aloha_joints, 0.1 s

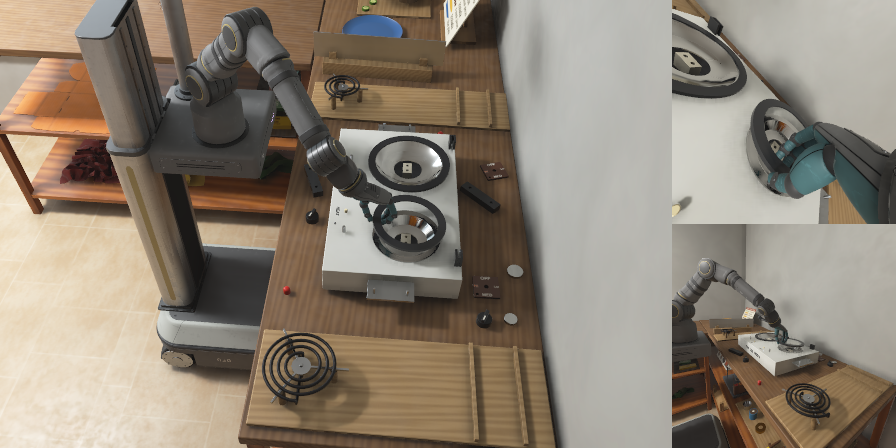R joints 38 34 -9 90 52 41 -80, 482 -306 120, 1 2 -100, 100 -1 1, 14, tips 12 27 104, 19 54 105, 4 54 103. Torso joints 569. Base. Camera 481 -1247 1140, -6 67 -74, 100 9 0
[0.671, 0.586, -0.161, 1.573, 0.907, 0.708, -1.402, 0.18, 0.012, 0.027, 0.104, 0.019, 0.054, 0.105, 0.004, 0.054, 0.103, 0.569, 0.000, 0.000, 0.000]

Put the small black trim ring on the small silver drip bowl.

[0.703, 0.631, -0.150, 1.551, 0.933, 0.702, -1.450, 0.00, 0.012, 0.035, 0.102, 0.018, 0.050, 0.104, 0.004, 0.051, 0.102, 0.569, 0.000, 0.000, 0.000]
